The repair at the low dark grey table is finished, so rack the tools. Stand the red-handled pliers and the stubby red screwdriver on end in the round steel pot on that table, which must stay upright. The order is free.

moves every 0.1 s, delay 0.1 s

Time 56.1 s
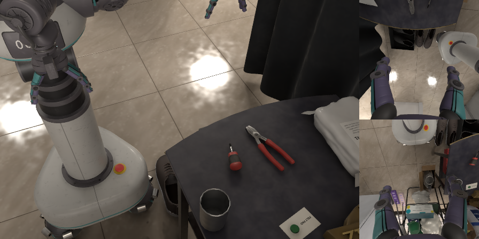C549 R444605363500600500593500536083t500450596i508549597m492549597e392544373 L528611440500600500407500463083t500550596i508451597m492451597e486546411

hold
R500502500 L500502500
R500507500e500507500 L500507500e500507500
R500514500e500515500 L500514500e499515500
R500520500e500520500 L500520500e500520500
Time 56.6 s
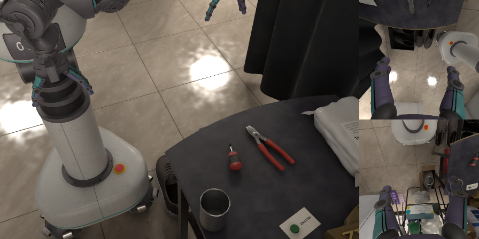C549 R444608363500600500593500536083t500450596i508549597m492549597e393545373 L528613440500600500407500463083t500550596i508451597m492451597e487547411

R500524500e501521499 L500524500e502521500
R500523500e501520500 L500523500e501520500
R500521500e500520500 L500521500e500520500
R499519501e499520500 L499520500e500520500
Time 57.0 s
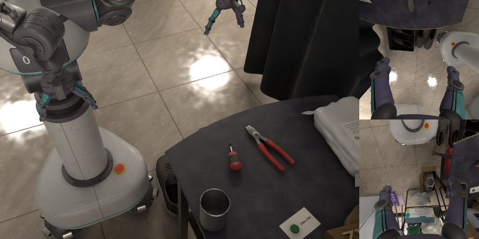C549 R444618363500600500593500536083t500450596i508549597m492549597e393554372 L529623440500600500407500463083t500550596i508451597m492451597e487556411

R499519501e499520500 L499519500e499520500
R500520500e500520500 L500519500e500520500
R500518500e500520500 L500518500e500520500
R500518500e500520500 L500519500e500520500
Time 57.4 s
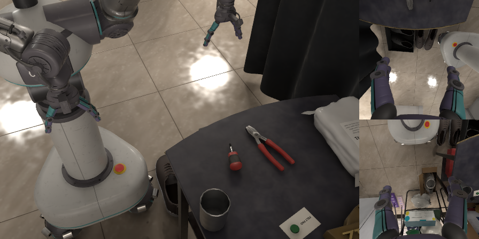C549 R444627363500600500593500536083t500450596i508549597m492549597e393563372 L528632440500600500407500463083t500550596i508451597m492451597e487565411

R500519500e500520500 L500519500e500520500
R500518500e500519501 L500518500e499519500
R500513500e499518501 L500513500e498518500
R500506500e499510501 Le498510500
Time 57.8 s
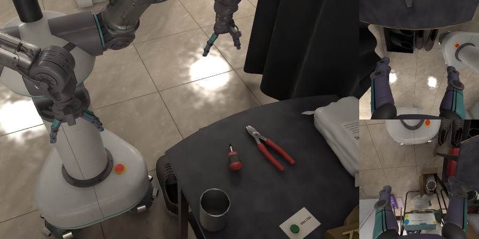C549 R444635363500600500593500536083t500450596i508549597m492549597e393572373 L528641440500600500407500463083t500550596i508451597m492451597e487574411

hold
L500500501
hold
hold
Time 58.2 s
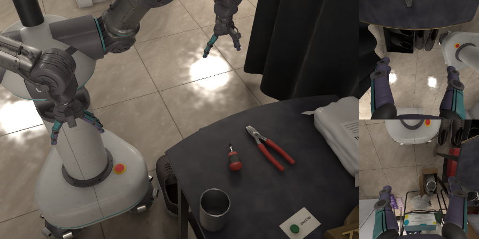C549 R444636363500600500593500536083t500450596i508549597m492549597e392575373 L529641440500600500407500463083t500550596i508451597m492451597e486576411

L504505495499499499500t500499500i500501500m500501500
L509511488t500498500i500502500m500502500
L516519480497498498500t500496501i500503501m500503501
L521525473496496497500t500486504i500511503m500511503
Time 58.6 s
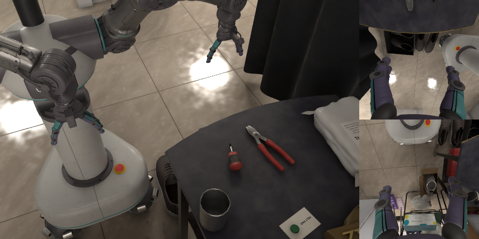C549 R444636363500600500593500536083t500450596i508549597m492549597e393575373 L531645436501600499407501462083t500548596i508452597m492452597e488577410

L524528470496496497500t500498500i500502500m500502500
L525528469496496497500t500492501i500506501m500506501
L525528469496496497500t500506497i500496498m500496498e516523491
L525528469495497497500t500502498i500499498m500499498e516525491
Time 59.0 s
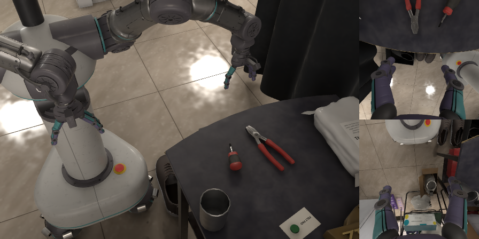C549 R444636363500600500593500536083t500450596i508549597m492549597e393575373 L542657423506600493410502456071t500540598i508458598m492458598e495585408

L524528469495497497500t500494501i500505501m500505501
L524528469496496497500t500500499i500499499m500499499
L525528469496496496500i500499499m500499499
L525528470495496496500i500498499m500498499
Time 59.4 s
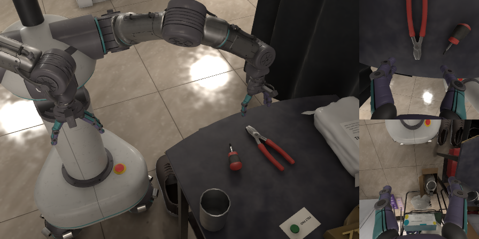C549 R444636363500600500593500536083t500450596i508549597m492549597e393575373 L553670408511599487413503451071t500541597i508459597m492459597e502596404

L524528470495496497500
L523526471496496497500
L519521477496497497500
L513515483497498498500
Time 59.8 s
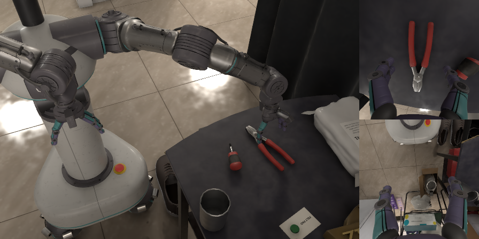C549 R444636363500600500593500536083t500450596i508549597m492549597e393575373 L563682395516597481416504446075t500543596i508457597m492457597e507612403

L508508490
L504504495
hold
L501500499
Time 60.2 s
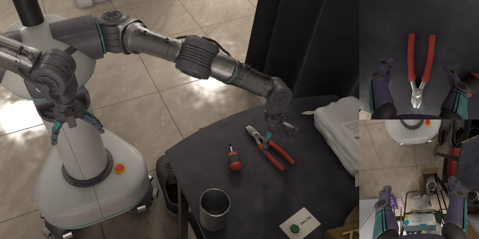C549 R444636363500600500593500536083t500450596i508549597m492549597e393575373 L566685391518596479417503445075t500544596i508457597m492457597e509620405

hold
hold
hold
L499503500t500499500i500501500m500501500
L499508500t500497500i500502500m500502500
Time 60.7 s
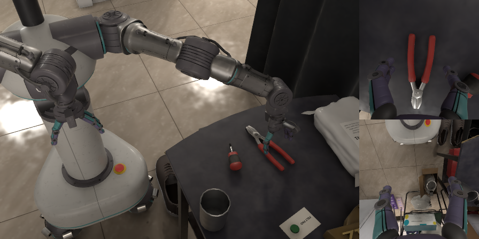C549 R444636363500600500593500536083t500450596i508549597m492549597e393575373 L567685391518596479417503445075t500544596i508457597m492457597e509620405

L500513501t500495501i500502501m500502501
L500516500t500488501i500507501m500507501
L499516500499500500500t500499500i500502500m500502500
L499514500t500491501i500508501m500508501
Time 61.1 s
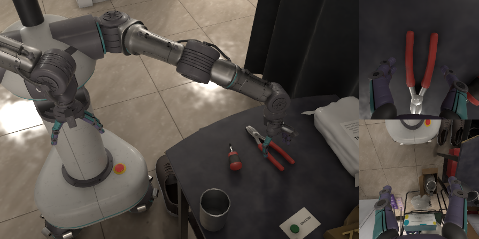C549 R444636363500600500593500536083t500450596i508549597m492549597e393575373 L567691391518596479417504445066t500538596i508460597m492460597e510624405

L500509500t500505499i500499499m500499499
Lt500495500i500505500m500505500
Lt500506499i500497499m500496499
Lt500506499
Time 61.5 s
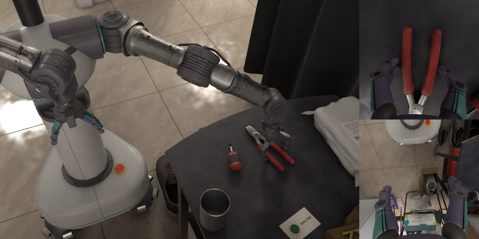C549 R444636363500600500593500536083t500450596i508549597m492549597e393575373 L566695391518596479417503445060t500535596i508464597m492464597e510627407

Lt500500499i500501500m500502500
Lt500493500i500507500m500507500
Lt500489500i500510500m500511500
Lt500489500i500511500m500512500
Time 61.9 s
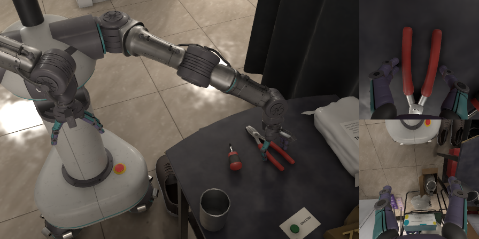C549 R444636363500600500593500536083t500450596i508549597m492549597e393575373 L566695391518596479417503445060t500536596i508466597m492464597e510628406

Lt500494500i500504500m500510500
Lt500488500i500512499m500510500
Lt500471492i500525494m500521496
Lt500460482i500534488m500531491
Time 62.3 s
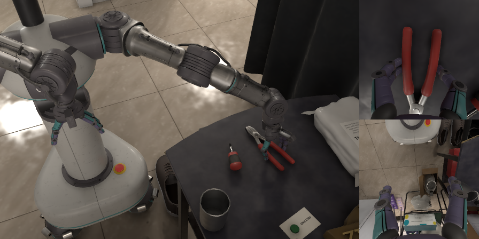C549 R444636363500600500593500536083t500450596i508549597m492549597e393575373 L566695391518596479417503445050t500532596i508470597m492470597e510627406

hold
Lt500460479i500538485m500534488
hold
Lt500461480
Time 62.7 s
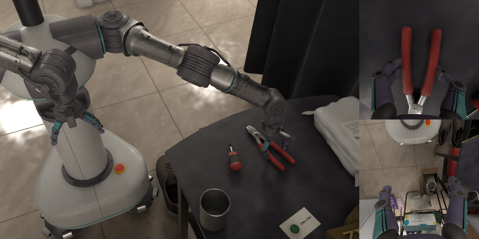C549 R444636363500600500593500536083t500450596i508549597m492549597e393575373 L566695391518596479417504445046t500529596i508471597m492471596e510627406

hold
L499497500499500499500
L499489500496500498500
L498477497492501496500e499472497
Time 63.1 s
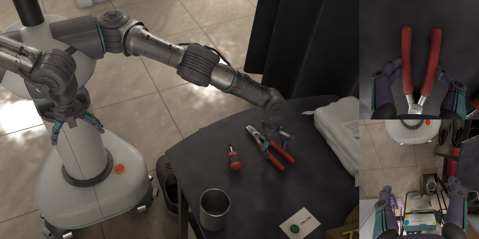C549 R444636363500600500593500536083t500450596i508549597m492549597e393575373 L566694391519596478417504445046t500529596i508471597m492471597e510626406

L493466492487502493500e496456499
L486460484482502490500e494446506
L478462476479502489500
L473466472478503488500
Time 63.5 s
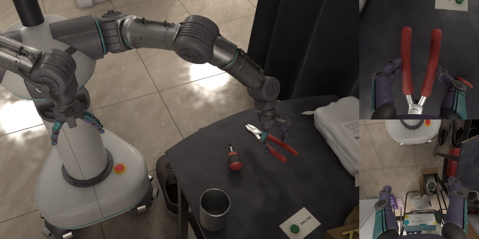C549 R444636363500600500593500536083t500450596i508549597m492549597e393575373 L562679385529585456416501446046t500529596i508471597m492471597e508609407

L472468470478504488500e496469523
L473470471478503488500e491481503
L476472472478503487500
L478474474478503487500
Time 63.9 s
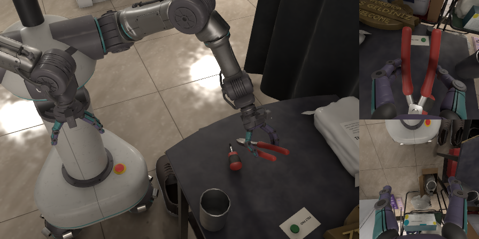C549 R444636363500600500593500536083t500450596i508549597m492549597e393575373 L550665372539559429413498450046t500529596i508471597m492471597e506594414

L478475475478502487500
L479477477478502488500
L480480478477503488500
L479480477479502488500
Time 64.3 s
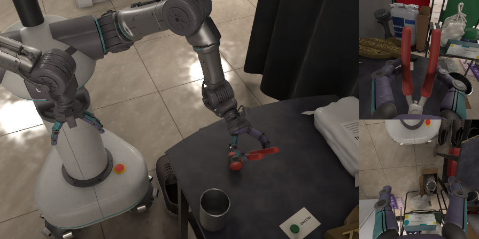C549 R444636363500600500593500536083t500450596i508549597m492549597e393575373 L540654361544524413411499454046t500529596i508471597m492471597e503592411

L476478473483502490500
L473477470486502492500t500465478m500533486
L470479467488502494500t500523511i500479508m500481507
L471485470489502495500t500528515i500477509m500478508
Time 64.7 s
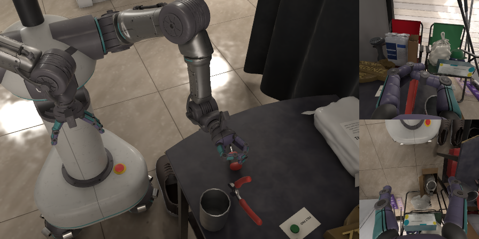C549 R444636363500600500593500536083t500450596i508549597m492549597e393575373 L529644349543495410410500457000t500493580i508502587m492501587e502595406

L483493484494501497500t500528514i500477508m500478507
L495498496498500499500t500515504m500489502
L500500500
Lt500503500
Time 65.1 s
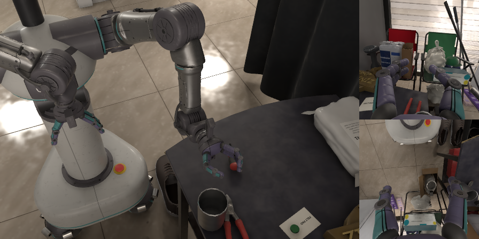C549 R444636363500600500593500536083t500450596i508549597m492549597e393575373 L523641343542486410409500458032t500522596i508478597m492478597e499596401

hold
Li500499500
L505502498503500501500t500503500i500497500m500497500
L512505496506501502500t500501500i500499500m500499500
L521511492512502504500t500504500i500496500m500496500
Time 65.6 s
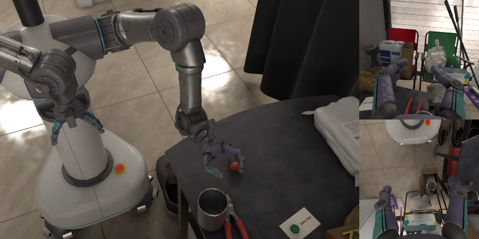C549 R444636363500600500593500536083t500450596i508549597m492549597e393575373 L524642342542488410409500458036t500524596i508477597m492477597e499596401

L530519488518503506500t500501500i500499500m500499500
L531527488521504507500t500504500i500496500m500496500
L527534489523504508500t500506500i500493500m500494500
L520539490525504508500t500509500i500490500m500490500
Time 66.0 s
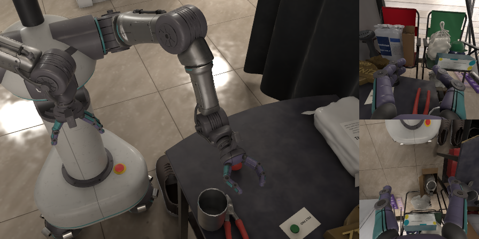C549 R444636363500600500593500536083t500450596i508549597m492549597e393575373 L535651337537513408407503463042t500527596i508474597m492474597e500599401

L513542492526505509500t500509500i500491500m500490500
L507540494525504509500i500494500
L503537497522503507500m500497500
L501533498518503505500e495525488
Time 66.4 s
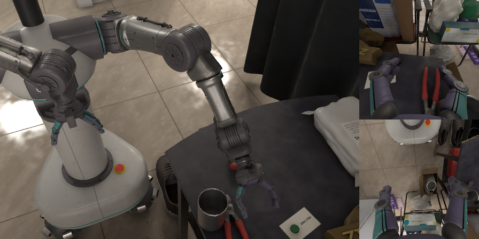C549 R444636363500600500593500536083t500450596i508549597m492549597e393575373 L542669334527551418405503470062t500537596i508464597m492463597e503609398

L500528499514502504500
L497522499511501504500
L497513499507501503500
L498506499
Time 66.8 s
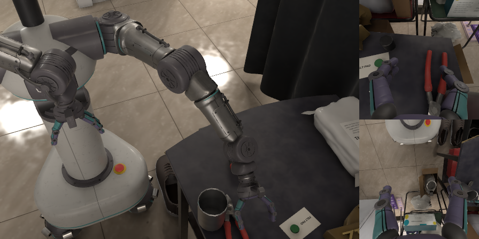C549 R444636363500600500593500536083t500450596i508549597m492549597e393575373 L542682333521570432403504474064t500538596i508463597m492463597e499619393

L499502500501500500500
hold
hold
L500504500
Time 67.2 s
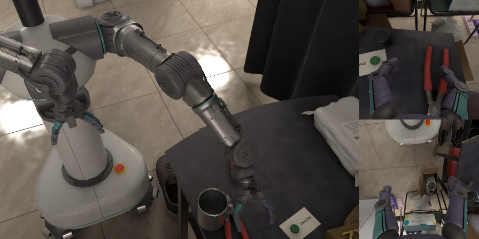C549 R444636363500600500593500536083t500450596i508549597m492549597e393575373 L541684333520572434403504475064t500538596i508463597m492463597e498621392

L500509501
L500514501
L500517500
L500518500
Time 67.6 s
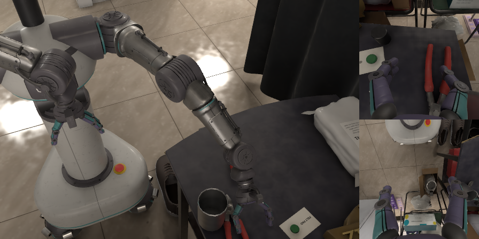C549 R444636363500600500593500536083t500450596i508549597m492549597e393575373 L541688333520572434403504475064t500538596i508463597m492463597e498625392

L500516501
L500510501
hold
hold
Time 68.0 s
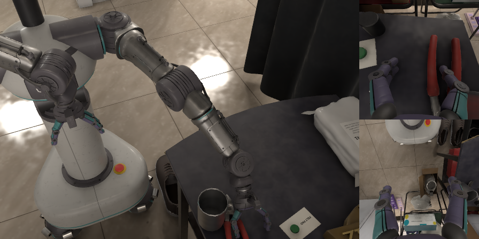C549 R444636363500600500593500536083t500450596i508549597m492549597e393575373 L541694333520572433403504475064t500538596i508463597m492463597e498632393

Lt500496500i500501500m500501500
Lt500492500i500505500m500505500
Lt500490500i500508500m500508500
Lt500491500i500510500m500511500
Lt500505500i500511500m500512500
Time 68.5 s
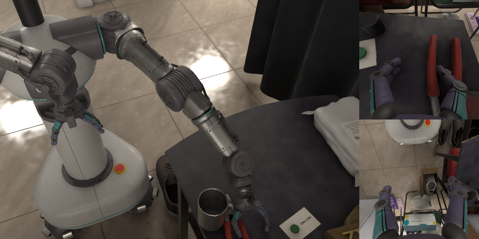C549 R444636363500600500593500536083t500450596i508549597m492549597e393575373 L541694333520572434403504475052t500531596i508469597m492466597e498632393

L500501500500500501500i500507500m500512500
Li500505500m500510500
L499501500i500504500m500505500
Lm500505500
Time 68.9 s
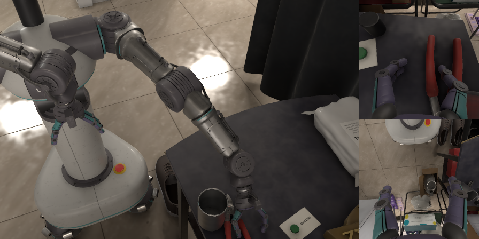C549 R444636363500600500593500536083t500450596i508549597m492549597e393575373 L541694333520572434403504475050t500536596i508477597m492472597e498633393

hold
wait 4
Lt500491500i500504499m500504500
Lt500476497i500514496m500514498
Lt500463489i500524490m500526493
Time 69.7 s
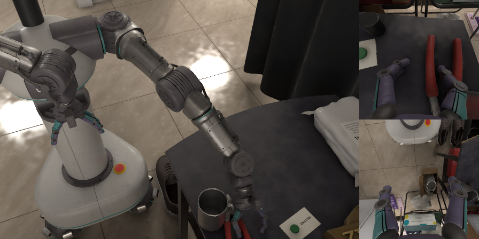C549 R444636363500600500593500536083t500450596i508549597m492549597e393575373 L541694333520572434403504475044t500532596i508482597m492472597e498633393

L499501500t500461479i500528485m500533487
Lt500474484i500521489m500526489
Lt500477485i500525486m500516493
Lt500482490i500522489m500512496
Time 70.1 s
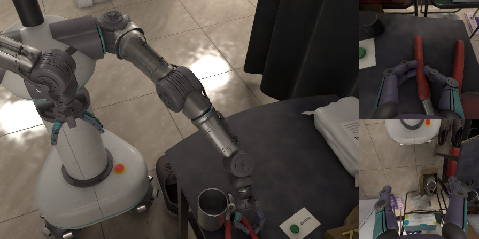C549 R444636363500600500593500536083t500450596i508549597m492549597e392575373 L541694333520572434403503475006t500511592i508493593m492493592e498633392

Lt500479487i500524486m500514494
Lt500476484i500525483m500517491
Lt500475482i500526481m500518489
Lt500474481i500528479m500520488
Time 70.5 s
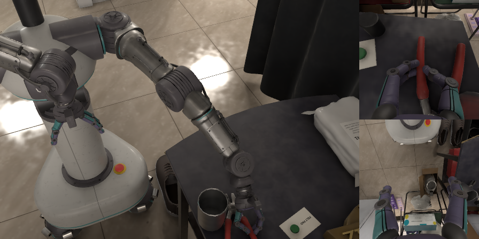C549 R444636363500600500593500536083t500450596i508549597m492549597e393575373 L541694333520572433403503475002t500509592i508497594m492494594e498632392

Lt500478485i500524484m500519489
L504502503500498500500
L510501506500496500500
L516501512501494500500t500475484
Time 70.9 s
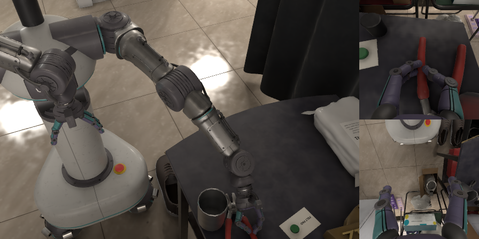C549 R444636363500600500593500536083t500450596i508549597m492549597e393575373 L542694333521572433404503473000t500509592i508503592m492494594e498632393

L518501517501493500500t500476484i500511492m500522486
L516501523500494500500t500476483i500508494m500523485
L510501528500495500500t500476482i500508494m500525483
L502501530500496500500t500477484i500507495m500525484
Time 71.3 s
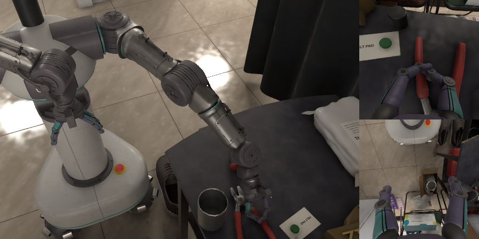C549 R444636363500600500593500536083t500450596i508549597m492549597e393575373 L549694341527572436407503464000t500507593i508513588m492493595e501631395

Re501500500 L494501529t500480487i500506497m500523486e516475520
L487501528500498500500t500482489i500504497m500522487e510477514
L485502528501496500500t500485492i500502499m500520489
L486502527501495500500t500488494i500499500m500518490
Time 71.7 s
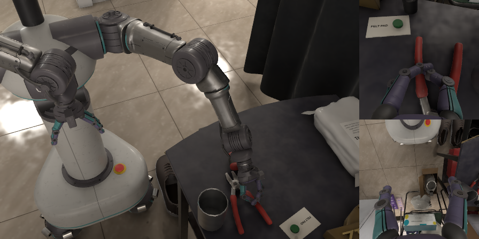C549 R444636363500600500593500536083t500450596i508549597m492549597e393575373 L546694353530571437408503460000t500506593i508514588m492492595e508620402

L487502524501495500500t500491496i500498501m500516492
L489502520501495500500t500494497i500496502m500515493
L492502515500496500500t500497499i500497502m500511495
L496502509t500499500i500499501m500504499
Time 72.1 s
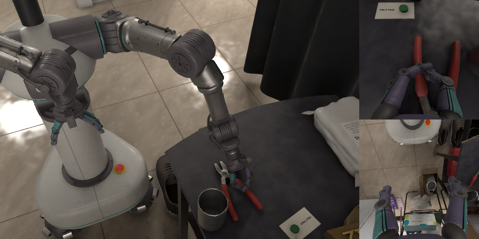C549 R444636363500600500593500536083t500450596i508549597m492549597e393575373 L541694362534572439411503454000t500506593i508513589m492491596e505613401

Lt500501500i500501500m500501500
Li500499500m500501500
Lt500501500m500500499
Lt500502500i500497500
Lt500504501i500495501m500498500
Lt500509502i500487504m500494500
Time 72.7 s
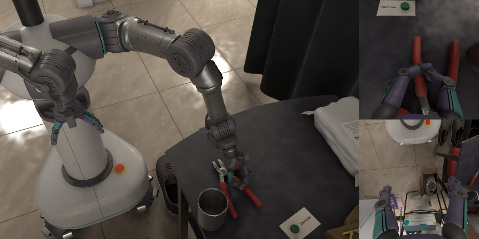C549 R444636363500600500593500536083t500450596i508549597m492549597e393575373 L540694363535571439412503453000t500507592i508513588m492488596e505612400

Lt500513503i500478507m500490501
Li500476508m500492501
Lt500507502i500479506m500497501
L500500501t500502501i500481505
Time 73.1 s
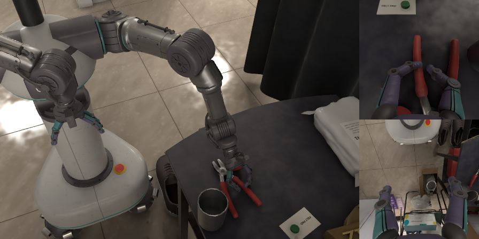C549 R444636363500600500593500536083t500450596i508549597m492549597e393575373 L540694364535572440412503453018t500518595i508497592m492480597e505613400

Li500480505m500502500
Li500480504
Li500480504
Li500498500
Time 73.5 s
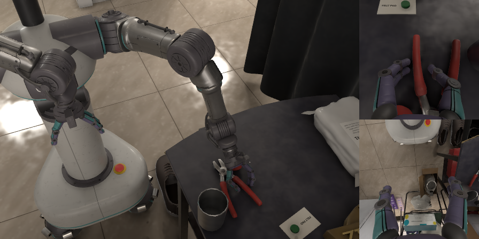C549 R444636363500600500593500536083t500450596i508549597m492549597e393575373 L540694364535572440412503453028t500519596i508478597m492481597e505613400

Li500505499
L500499499t500504500i500503499m500497500
L500494499501500501500t500507500i500497500m500492500
L499488499503500502500t500502500i500501500m500497500
